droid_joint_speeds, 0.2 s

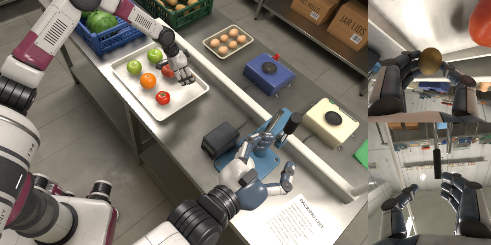R joints 133 11 48 74 -63 8 -70, 747 73 1349, 70 70 -11, -71 71 0, 48, tips 0 -33 145, 23 32 146, 0 32 146, -23 32 146. L joints 145 51 -15 85 -8 -21 -123, 551 602 963, 48 -3 -88, -16 98 -12, 41, tips 0 29 145, 23 -26 146, 0 -30 147, -23 -24 145. Torso joints 240. Camera 544 -165 1833, 1 52 -85, 99 9 7

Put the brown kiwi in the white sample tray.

[0.00, 0.00, 0.00, 0.00, 0.00, 0.00, 0.00, 0.62, 0.000, 0.000, 0.000, 0.000, 0.000, 0.000, 0.000, 0.000, 0.000, 0.000, 0.000, 0.000, -0.40, 0.15, 0.31, -0.20, -0.08, -0.01, -0.14, 0.79, 0.000, 0.000, 0.000, 0.000, 0.000, 0.000, 0.000, 0.000, 0.000, 0.000, 0.000, 0.000, 0.000]
